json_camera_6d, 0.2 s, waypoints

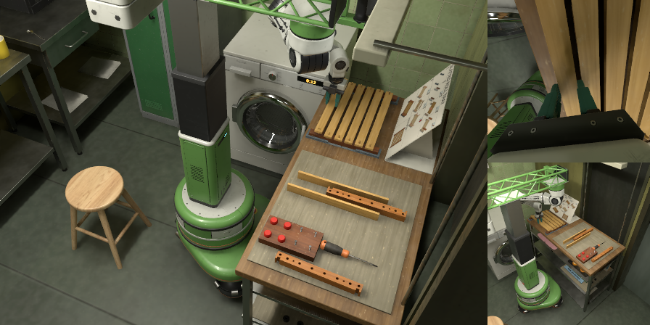R 399 -273 2151, 1 68 73, 91 29 -28, 33. Base. Camera 2311, -1 -68 -73
{"arm": {"position": [0.399, -0.273, 2.151], "rotation": [0.406, -0.673, 0.618, 0.914, 0.291, -0.283], "gripper": 0.033}, "base": [0.000, 0.000, 0.000]}

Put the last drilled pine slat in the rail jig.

{"arm": {"position": [0.399, -0.265, 2.162], "rotation": [0.407, -0.675, 0.615, 0.913, 0.292, -0.284], "gripper": 0.000}, "base": [0.000, 0.000, 0.000]}
